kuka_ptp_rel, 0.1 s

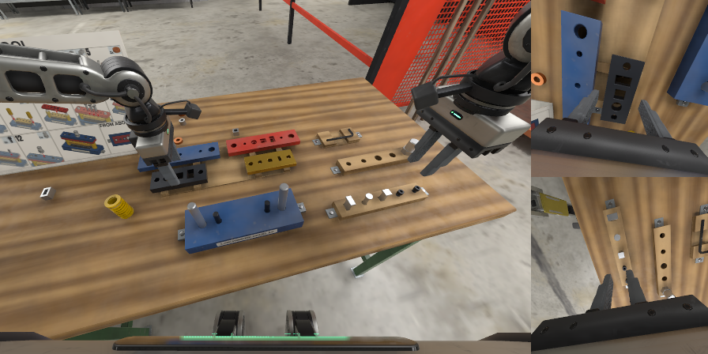R joints 126 69 -121 121 -78 86 -56, 360 -291 1012, 0 0 -100, 97 24 0, 24. L joints 109 48 -123 107 -83 69 -22, 426 222 921, 0 0 -100, -97 -24 0, 71. Torso joints 417. Base. Head 0 52. Camera 115 0 1283, 62 0 -79, 0 -100 0

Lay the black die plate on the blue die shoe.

R: PTP_REL {A1 -0.03, A2 -0.07, A3 0.00, A4 -0.06, A5 0.02, A6 -0.02, A7 -0.01}
L: PTP_REL {A1 -1.33, A2 -0.48, A3 -0.38, A4 -0.40, A5 -0.99, A6 -1.18, A7 0.87}
